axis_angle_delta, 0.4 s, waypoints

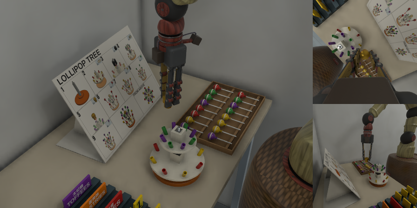R 473 52 201, 2 -1 -100, 94 -34 2, 32. Base. Camera -51 712 788, 53 -61 -59, -76 -65 0

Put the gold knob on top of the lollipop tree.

position: -6.2 6.7 2.0; rotation: 0.02 0.03 1.00 15.8; gripper: 2.3
base: 0.0 0.0 0.0
